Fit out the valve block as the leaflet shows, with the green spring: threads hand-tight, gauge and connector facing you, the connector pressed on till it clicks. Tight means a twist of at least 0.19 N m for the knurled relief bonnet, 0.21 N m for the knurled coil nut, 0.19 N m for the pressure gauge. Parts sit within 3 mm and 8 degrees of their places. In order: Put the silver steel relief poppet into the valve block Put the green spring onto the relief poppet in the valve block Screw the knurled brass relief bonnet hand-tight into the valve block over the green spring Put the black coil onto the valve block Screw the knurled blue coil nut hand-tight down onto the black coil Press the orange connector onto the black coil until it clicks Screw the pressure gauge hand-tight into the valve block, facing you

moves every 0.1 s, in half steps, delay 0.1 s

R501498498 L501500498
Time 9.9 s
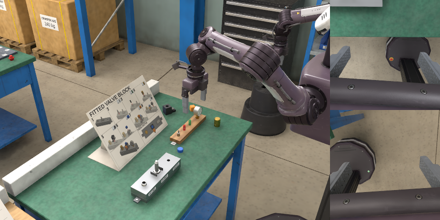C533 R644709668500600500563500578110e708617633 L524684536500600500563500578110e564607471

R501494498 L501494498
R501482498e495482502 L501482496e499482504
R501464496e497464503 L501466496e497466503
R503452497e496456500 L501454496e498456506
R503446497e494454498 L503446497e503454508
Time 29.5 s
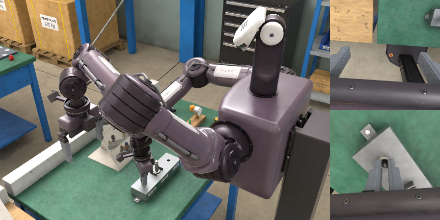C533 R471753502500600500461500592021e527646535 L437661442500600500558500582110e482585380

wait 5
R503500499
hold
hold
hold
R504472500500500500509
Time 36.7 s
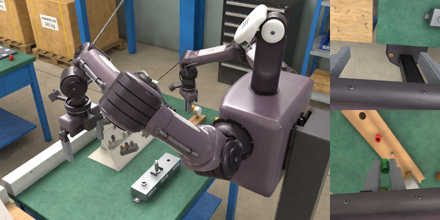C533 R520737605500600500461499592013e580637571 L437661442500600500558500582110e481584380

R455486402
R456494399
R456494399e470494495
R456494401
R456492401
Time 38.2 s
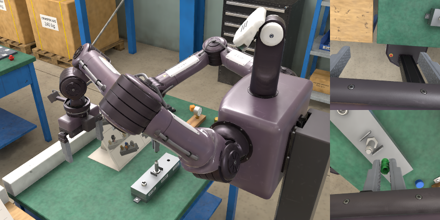C533 R481732522500600500461500592013e542635553 L437661442500600500558500582110e482585380

R459504404e434496433
R461516409e439508431
R473540433e453530440
R484558459e468540457 Le497496507
R494556483
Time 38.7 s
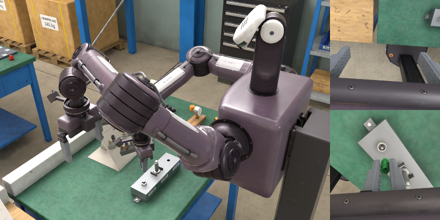C533 R471740501500600500461500592013e528639537 L436661441500600500558500582110e481584380

R501540496
R501516503
hold
hold
R504498500
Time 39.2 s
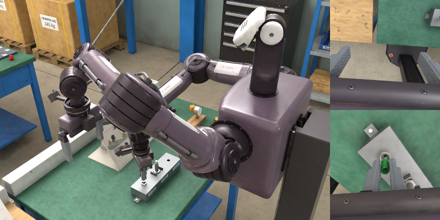C533 R471746501500600500461500592013e527643536 L437661442500600500558500582110e482584380

hold
hold
R502500501
R501502498
R503504499
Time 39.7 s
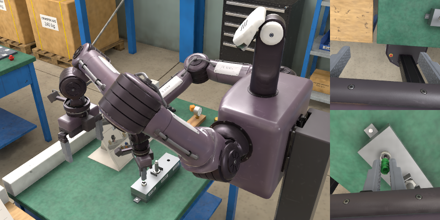C533 R471746501500600500461500592013e527643536 L437661442500600500558500582110e482584380

hold
hold
R503500499
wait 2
R504498501
hold
R504500501
R506504502
R505508504
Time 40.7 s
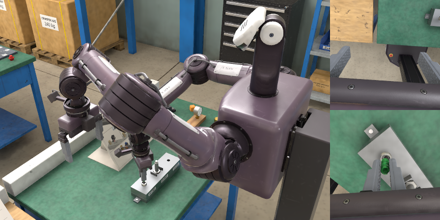C533 R471747501500600500461500592013e527644536 L437661442500600500558500582110e482584380

R504510501
R504510500
R504508500
R502508501
R502510501
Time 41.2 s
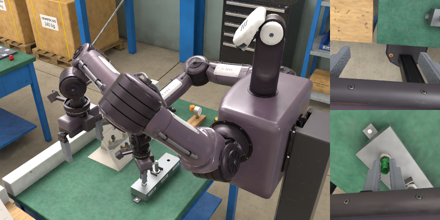C533 R471750501500600500461500592013e527645535 L437661442500600500558500582110e482584380

R504508501
hold
hold
hold
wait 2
R506498502
